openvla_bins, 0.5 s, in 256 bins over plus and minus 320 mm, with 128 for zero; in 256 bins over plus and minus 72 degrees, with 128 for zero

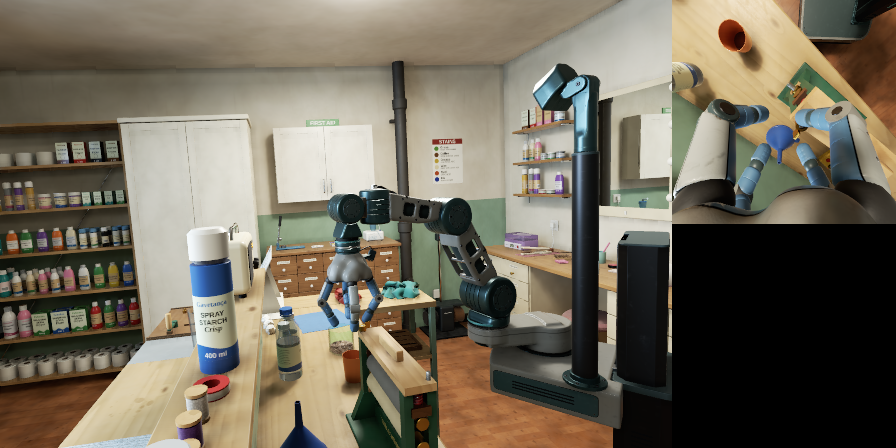R 37 223 909, 6 99 10, 10 9 -99, 60, tips 0 -40 157, 33 0 156, 0 40 158, -39 0 157. Base. Camera 564, -6 -99 -10

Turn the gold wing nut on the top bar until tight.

116 130 118 128 130 128 96 128 128 128 130 128 128 128 128 128 128 128 128 128 128 128
